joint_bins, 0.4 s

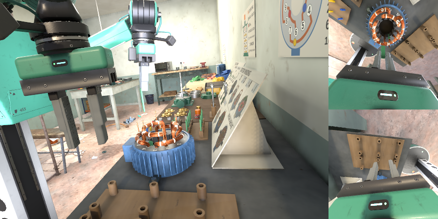R joints 104 60 -101 105 -83 89 -61, 568 -344 1033, 1 0 -100, -96 -26 -1, 32. L joints 109 16 -104 91 117 -80 99, 550 -18 1061, -13 -7 -99, 48 -88 0, 14. Torso joints 634. Base. Camera 749 -571 1122, -25 94 -23, 97 22 -13

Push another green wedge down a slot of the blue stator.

128 129 128 128 128 128 128 75 113 123 114 130 114 149 134 0 128 128 128 128
